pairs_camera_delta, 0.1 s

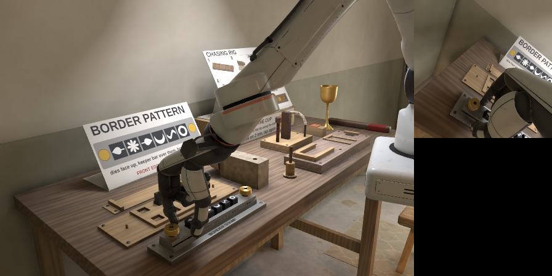R -44 168 685, 2 96 29, -72 -18 67, 23, tips 22 36 176, 22 99 178, 9 62 105, -14 57 93, -31 56 84. Base. Camera 413, -3 -96 -29

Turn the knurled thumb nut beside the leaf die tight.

position x=-16 y=-6 z=+20 rotation rx=+0.1 ry=+0.4 rz=-0.3 grip=-2 thumb thumb_x=+0 thumb_y=+0 thumb_z=+0 index index_x=+0 index_y=-3 index_z=-1 middle middle_x=+0 middle_y=+0 middle_z=+0 ring ring_x=+0 ring_y=+0 ring_z=+0 little little_x=+0 little_y=+0 little_z=+0 | base forward=+0 left=+0 turn_left=+0.0
